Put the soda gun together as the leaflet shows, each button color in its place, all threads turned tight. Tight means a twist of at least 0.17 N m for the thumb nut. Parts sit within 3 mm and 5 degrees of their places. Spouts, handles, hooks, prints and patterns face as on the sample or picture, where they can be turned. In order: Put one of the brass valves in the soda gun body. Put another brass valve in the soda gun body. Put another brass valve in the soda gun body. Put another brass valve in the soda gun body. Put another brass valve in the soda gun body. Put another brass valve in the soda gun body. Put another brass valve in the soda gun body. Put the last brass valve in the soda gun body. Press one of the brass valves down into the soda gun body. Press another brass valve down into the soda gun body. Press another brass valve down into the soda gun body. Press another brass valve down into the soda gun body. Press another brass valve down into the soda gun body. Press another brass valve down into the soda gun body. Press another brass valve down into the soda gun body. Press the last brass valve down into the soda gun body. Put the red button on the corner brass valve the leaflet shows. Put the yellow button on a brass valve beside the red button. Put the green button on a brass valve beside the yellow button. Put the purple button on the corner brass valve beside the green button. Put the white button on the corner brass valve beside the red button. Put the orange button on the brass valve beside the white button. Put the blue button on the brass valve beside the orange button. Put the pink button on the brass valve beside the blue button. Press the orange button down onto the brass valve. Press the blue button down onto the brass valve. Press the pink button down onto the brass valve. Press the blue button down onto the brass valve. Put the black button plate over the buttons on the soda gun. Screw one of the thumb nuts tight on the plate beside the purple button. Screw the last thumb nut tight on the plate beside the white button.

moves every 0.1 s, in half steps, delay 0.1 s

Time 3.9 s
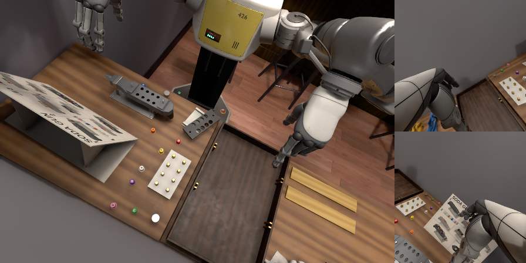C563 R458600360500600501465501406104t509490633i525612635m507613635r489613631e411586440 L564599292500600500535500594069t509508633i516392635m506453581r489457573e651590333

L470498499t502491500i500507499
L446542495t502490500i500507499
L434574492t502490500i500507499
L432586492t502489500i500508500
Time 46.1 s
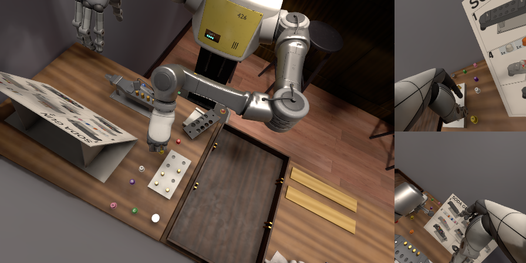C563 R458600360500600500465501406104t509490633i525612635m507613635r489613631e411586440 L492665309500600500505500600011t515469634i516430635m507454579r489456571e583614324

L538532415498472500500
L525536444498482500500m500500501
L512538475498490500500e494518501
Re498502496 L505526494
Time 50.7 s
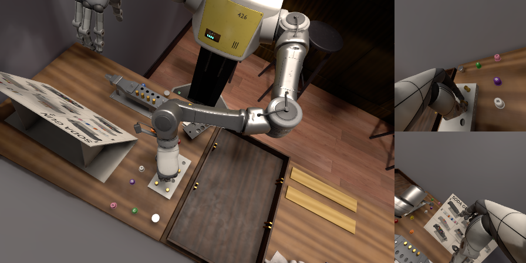C563 R457601360500600501465501406104t509490633i525612635m507613635r489613631e411586440 L499681290500600500484500599000t517462634i517439635m507453575r489456566e584623323

L499422530500502500500t501484495m500500497r500499497
L495422554500504500500t501483495m500500497r500499497
Re500502496 L493438578500504500500t501483494m500500497r500499497e490464503
L489458595500504500500t501483494m500500497r500499498e483442506
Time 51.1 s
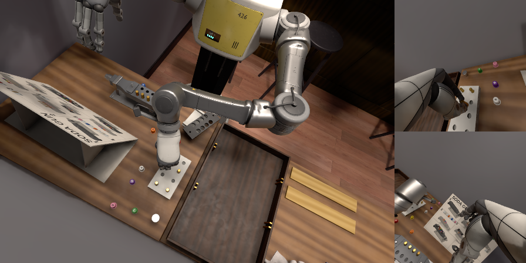C563 R458601360500600501465501406104t509490633i525612635m507613635r489613631e411586440 L498667298500600500485500599000t516462634i517439635m507453571r489455562e585616323

L488470603502504500500t501483494m500499497e475426512
L488476605502504498500t501483494r500499499e468426517
L490478608502504498500t501483494e459416526
L490480606502504498500t501483494e457422530
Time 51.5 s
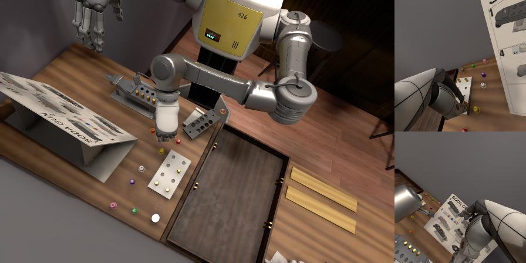C563 R458601360500600501465501406104t509490633i525612635m507613635r489613631e411586440 L495661320500600499488501599000t517462634i517439635m507452568r489454560e580603325

L490478606502504500500t501483494e452430536
L488478607502504500500t501483494e452438538
L490480608502504498500t501483494e450456538
L490482608502504498500t501483494e448456543
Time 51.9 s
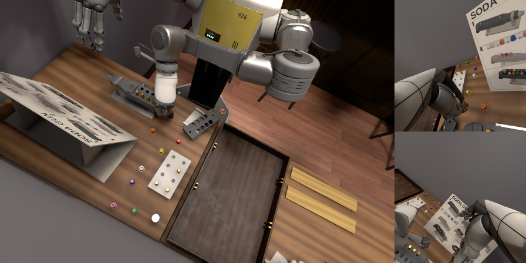C563 R458600360500600501465501406104t509490633i525612635m507613635r489613631e411586439 L492656342499600500491500600000t517462634i517439635m507452568r489454560e571587332

L488486605500504500500t501483494e447450549
L492498586t501483494e452470542
L497518552t501483494e466502521
L500524522t501483494
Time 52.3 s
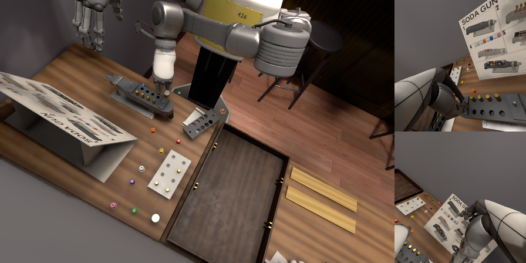C563 R457600360500600500465501406104t509490633i525612635m507613635r489613631e411586439 L489655361500600499493501600000t517462634i517440635m507452568r489454560e561578341

L501514506t501483494
L504502502502502500500t501483494
L504498502t500488496i502511496
Lt499493498i501507498
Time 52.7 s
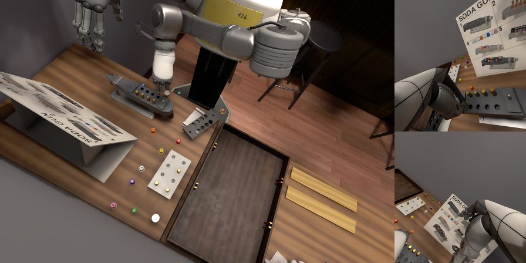C563 R458601360500600501465501406104t509490633i525612635m507613635r489613631e411586439 L489658363500600500494500600000t517462634i517440635m507452568r489454560e558580342

L502506500t499493498
L500520500t499492498
L498526500498500500500t499492498r500500501
L500522502t499492498
